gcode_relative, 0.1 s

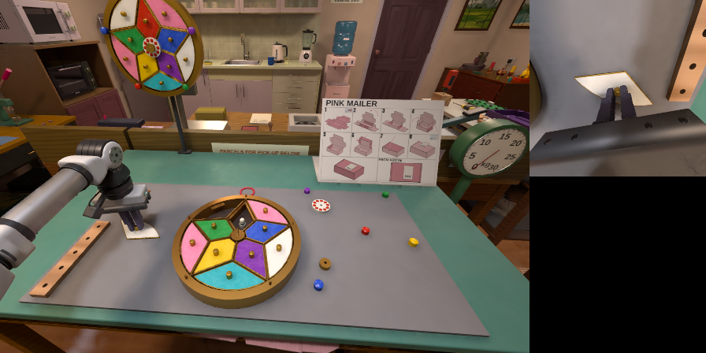R 647 389 888, 0 0 -100, -25 97 0, 11. Base. Head 4 35. Camera 258 6 1342, 82 6 -57, 7 -100 0

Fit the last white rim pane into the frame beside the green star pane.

G91 G1 X0.0 Y0.0 Z8.0 A0.0 B0.0 C0.0 S0.0
